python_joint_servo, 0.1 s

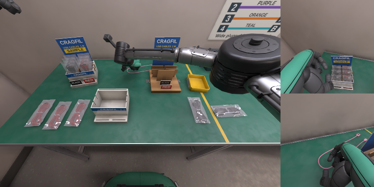R joints 107 4 -104 69 51 -71 128, 685 74 39, 31 34 -89, 74 -67 0, 11, tips 17 28 106, 17 66 108, 6 43 74, -10 40 66, -21 39 60. L joints 103 70 -48 107 72 -97 75, 547 336 321, 26 -34 -90, -78 -63 1, 5, tips 17 -32 107, 18 -61 108, 6 -44 74, -10 -40 66, -22 -39 59. Torso joints 155. Base. Head 0 35. Camera 192 0 389, 65 0 -76, 0 -100 0
right.servo_j([1.861, 0.061, -1.809, 1.203, 0.896, -1.244, 2.239])
right.gripper.move(0.011)
right.move_thumb(0.017, 0.028, 0.106)
right.move_index(0.017, 0.066, 0.108)
right.move_middle(0.006, 0.043, 0.074)
right.move_ring(-0.010, 0.040, 0.066)
right.move_little(-0.021, 0.039, 0.060)
left.servo_j([1.800, 1.230, -0.839, 1.865, 1.249, -1.688, 1.317])
left.gripper.move(0.005)
left.move_thumb(0.017, -0.032, 0.107)
left.move_index(0.018, -0.061, 0.108)
left.move_middle(0.006, -0.044, 0.074)
left.move_ring(-0.010, -0.040, 0.066)
left.move_little(-0.022, -0.039, 0.059)
torso.move(0.155)
base.move(0.000, 0.000, 0.000)
head.move(-0.001, 0.618)

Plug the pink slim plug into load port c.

right.servo_j([1.856, 0.063, -1.811, 1.198, 0.892, -1.232, 2.231])
left.move_thumb(0.018, -0.032, 0.106)
left.move_index(0.018, -0.062, 0.108)
left.move_ring(-0.010, -0.041, 0.066)
left.move_little(-0.021, -0.039, 0.059)
